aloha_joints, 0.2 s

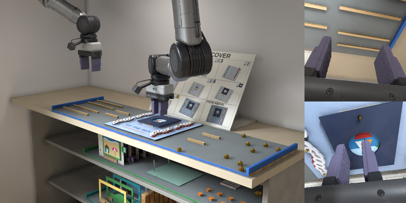R joints 0 12 -61 96 6 -85 60, 216 -4 62, 0 0 -100, -2 100 0, 22. L joints -4 77 -63 135 26 -61 72, 151 339 197, 0 0 -100, -2 100 0, 67. Torso joints 686. Base. Camera -747 -977 415, 67 71 -22, 72 -69 0
[-0.066, 1.340, -1.098, 2.350, 0.450, -1.070, 1.249, 0.71, 0.005, 0.208, -1.067, 1.673, 0.103, -1.490, 1.050, 0.23, 0.686, 0.000, 0.000, 0.000]

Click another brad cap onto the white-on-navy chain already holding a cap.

[-0.066, 1.339, -1.098, 2.350, 0.449, -1.071, 1.250, 0.71, -0.088, 0.357, -1.051, 1.811, 0.097, -1.457, 1.055, 0.23, 0.686, 0.000, 0.000, 0.000]
